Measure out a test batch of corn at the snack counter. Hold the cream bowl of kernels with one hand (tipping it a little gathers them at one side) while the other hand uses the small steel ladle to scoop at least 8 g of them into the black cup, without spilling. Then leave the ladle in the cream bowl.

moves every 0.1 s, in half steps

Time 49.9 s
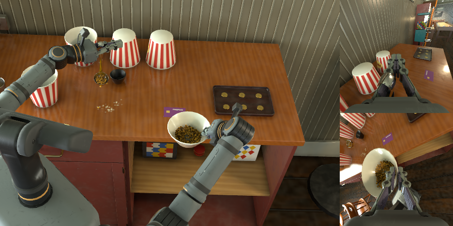C547 R544759466475577559583548472006e511752378 L464744560588507547547504412000e375743461

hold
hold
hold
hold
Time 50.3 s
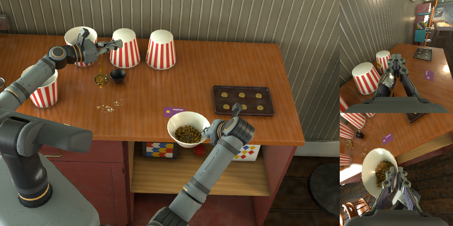C547 R544759466475577559583548472006e511752378 L464744560588507547547504412000e375743461

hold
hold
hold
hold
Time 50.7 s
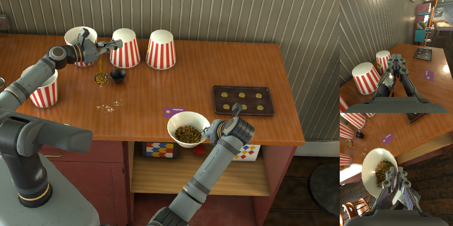C547 R544759466475577559583548472006e511752378 L464744560588507547547504412000e375743461

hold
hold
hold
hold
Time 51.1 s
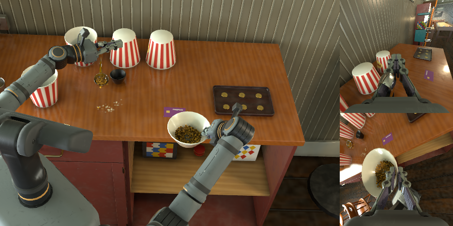C547 R544759466475577559583548472006e511752378 L464744560588507547547504412000e375743461

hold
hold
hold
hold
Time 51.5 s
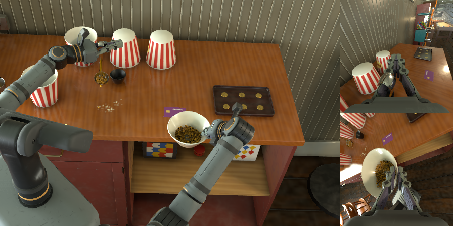C547 R544759466475577559583548472006e511752378 L464744560588507547547504412000e375743461

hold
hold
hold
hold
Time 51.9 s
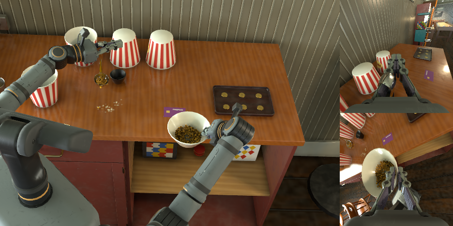C547 R544759466475577559583548472006e511752378 L464744560588507547547504412000e375743461

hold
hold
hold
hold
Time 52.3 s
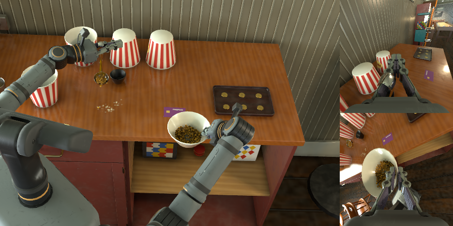C547 R544759466475577559583548472006e511752378 L464744560588507547547504412000e375743461

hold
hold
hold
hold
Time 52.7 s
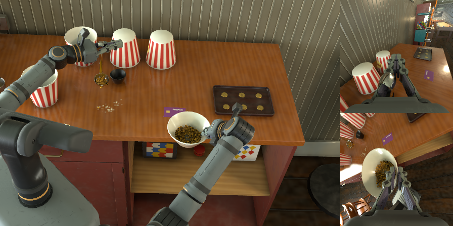C547 R544759466475577559583548472006e511752378 L464744560588507547547504412000e375743461

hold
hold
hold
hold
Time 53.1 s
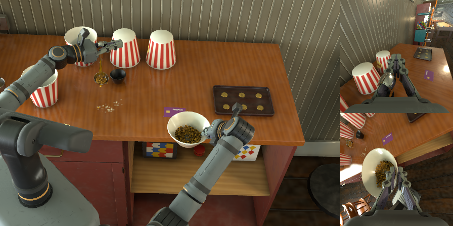C547 R544759466475577559583548472006e511752378 L464744560588507547547504412000e375743461

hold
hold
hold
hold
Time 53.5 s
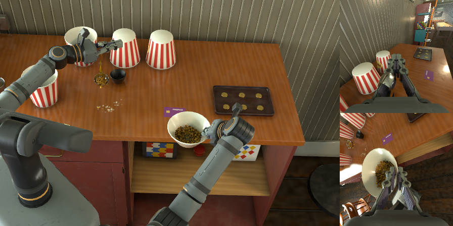C547 R544759466475577559583548472006e511752378 L464744560588507547547504412000e375743461

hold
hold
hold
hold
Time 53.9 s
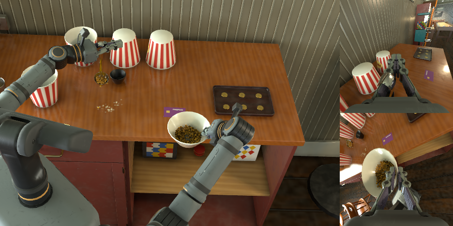C547 R544759466475577559583548472006e511752378 L464744560588507547547504412000e375743461

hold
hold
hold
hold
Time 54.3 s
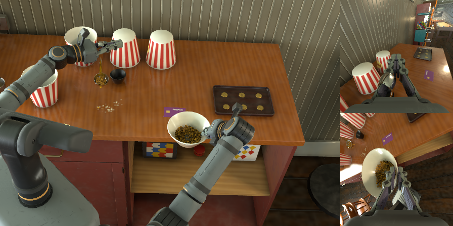C547 R544759466475577559583548472006e511752378 L464744560588507547547504412000e375743461

hold
hold
hold
hold
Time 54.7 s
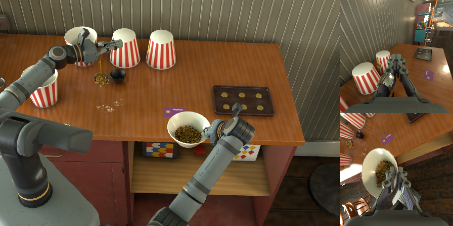C547 R544759466475577559583548472006e511752378 L464744560588507547547504412000e375743461

hold
hold
hold
hold
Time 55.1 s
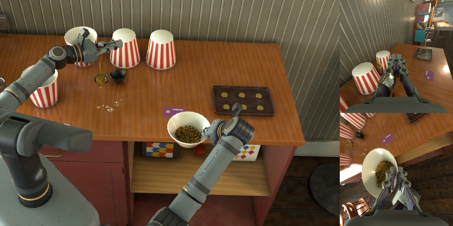C547 R544759466475577559583548472006e511752378 L464744560588507547547504412000e375743461

hold
hold
hold
hold
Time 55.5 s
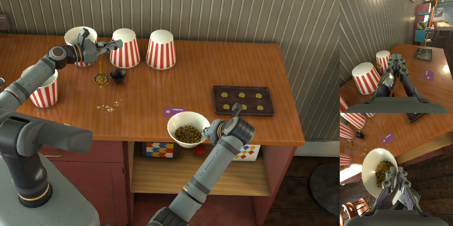C547 R544759466475577559583548472006e511752378 L464744560588507547547504412000e375743461

hold
hold
hold
hold
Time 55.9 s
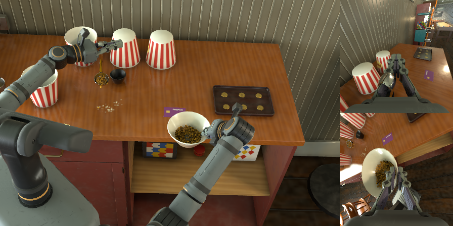C547 R544759466475577559583548472006e511752378 L464744560588507547547504412000e375743461

hold
hold
hold
hold
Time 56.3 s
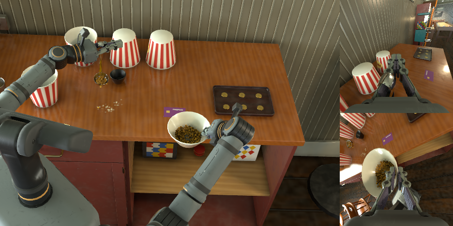C547 R544759466475577559583548472006e511752378 L464744560588507547547504412000e375743461

hold
hold
hold
hold
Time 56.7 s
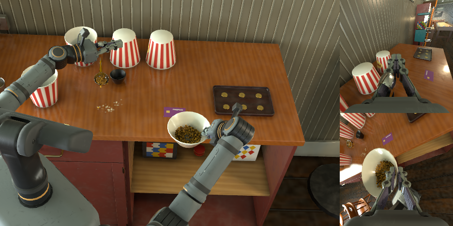C547 R544759466475577559583548472006e511752378 L464744560588507547547504412000e375743461

hold
hold
hold
hold
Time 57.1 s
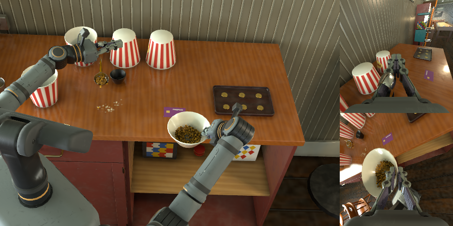C547 R544759466475577559583548472006e511752378 L464744560588507547547504412000e375743461

hold
hold
hold
hold
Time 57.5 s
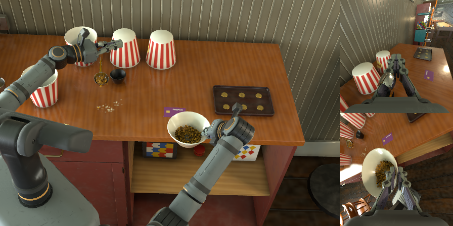C547 R544759466475577559583548472006e511752378 L464744560588507547547504412000e375743461

hold
hold
hold
hold
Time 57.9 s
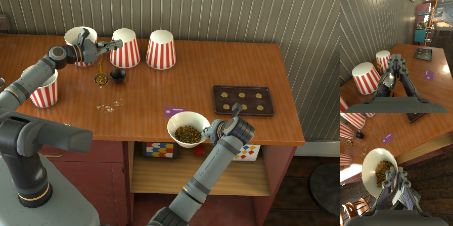C547 R544759466475577559583548472006e511752378 L464744560588507547547504412000e375743461

hold
hold
hold
hold
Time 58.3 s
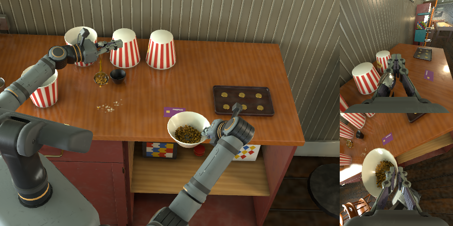C547 R544759466475577559583548472006e511752378 L464744560588507547547504412000e375743461

hold
hold
hold
hold
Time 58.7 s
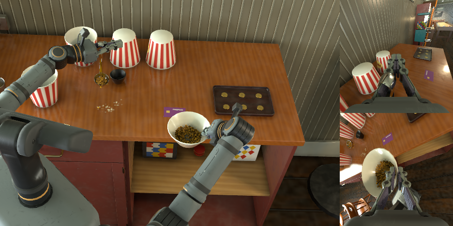C547 R544759466475577559583548472006e511752378 L464744560588507547547504412000e375743461

hold
hold
hold
hold
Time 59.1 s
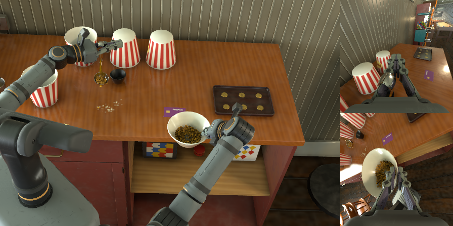C547 R544759466475577559583548472006e511752378 L464744560588507547547504412000e375743461

hold
hold
hold
hold
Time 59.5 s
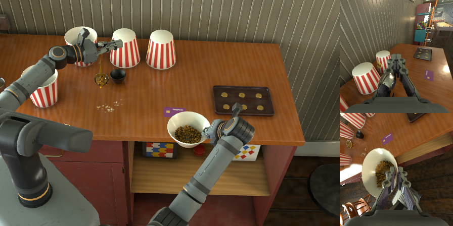C547 R544759466475577559583548472006e511752378 L464744560588507547547504412000e375743461

hold
hold
hold
hold
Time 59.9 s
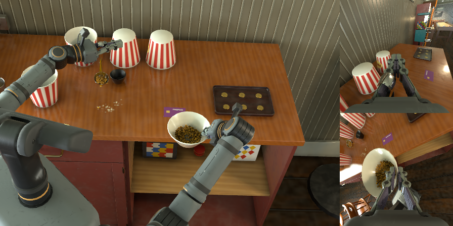C547 R544759466475577559583548472006e511752378 L464744560588507547547504412000e375743461

hold
hold
hold
hold
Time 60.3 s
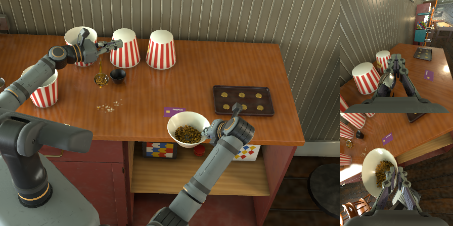C547 R544759466475577559583548472006e511752378 L464744560588507547547504412000e375743461

hold
hold
hold
hold
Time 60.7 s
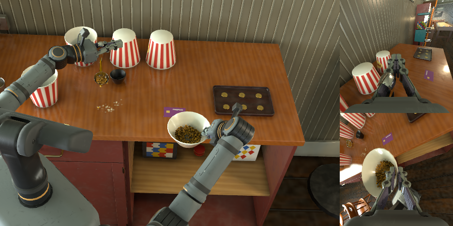C547 R544759466475577559583548472006e511752378 L464744560588507547547504412000e375743461

hold
hold
hold
hold
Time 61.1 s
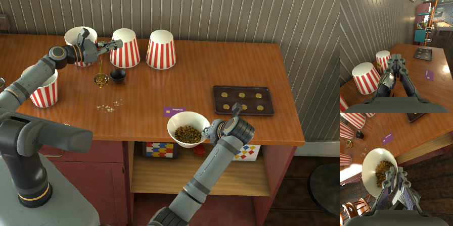C547 R544759466475577559583548472006e511752378 L464744560588507547547504412000e375743461

hold
hold
hold
hold
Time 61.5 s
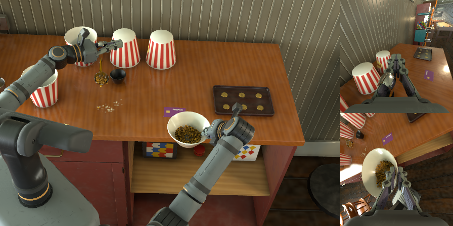C547 R544759466475577559583548472006e511752378 L464744560588507547547504412000e375743461

hold
hold
hold
hold
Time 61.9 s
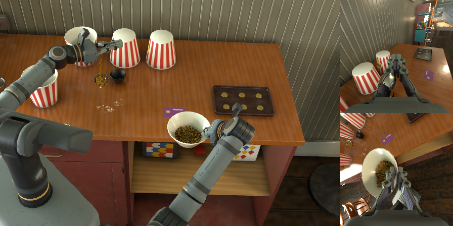C547 R544759466475577559583548472006e511752378 L464744560588507547547504412000e375743461

hold
hold
hold
hold
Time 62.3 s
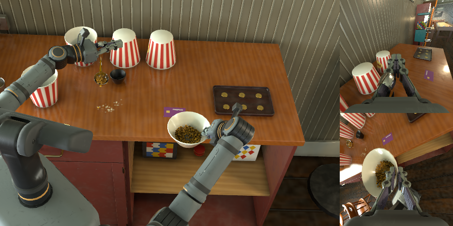C547 R544759466475577559583548472006e511752378 L464744560588507547547504412000e375743461

hold
hold
hold
hold
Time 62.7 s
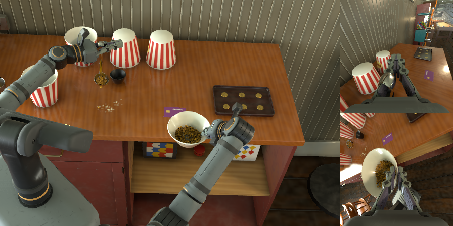C547 R544759466475577559583548472006e511752378 L464744560588507547547504412000e375743461

hold
hold
hold
R500494500 L499492494
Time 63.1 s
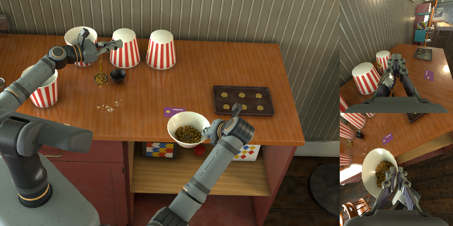C547 R544759466475577559583548472006e511752378 L464744560588507547547504412000e375743461

R499492504502502502500 L501490492
R499488514502504502500 L508484489
R500482524502506500500 L515476484
R501476539500510500500 L522466480
